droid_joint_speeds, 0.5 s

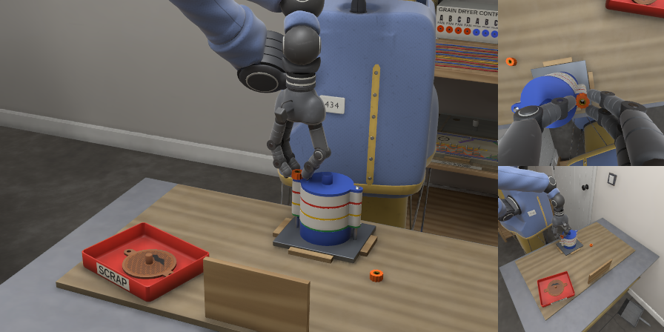R joints 144 29 -117 129 -62 36 -55, 541 -86 170, 1 0 -100, -45 -89 0, 17, tips 0 -20 176, 15 20 178, -15 19 178. Torso joints 449. Base. Camera 2094 103 874, -90 -17 -41, -18 98 -1

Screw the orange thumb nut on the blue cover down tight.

[-0.01, 0.01, 0.00, 0.00, 0.00, 0.00, 0.06, 1.00, 0.000, 0.041, -0.017, 0.000, -0.036, -0.012, 0.000, -0.035, -0.012, 0.000, 0.000, 0.000, 0.000]
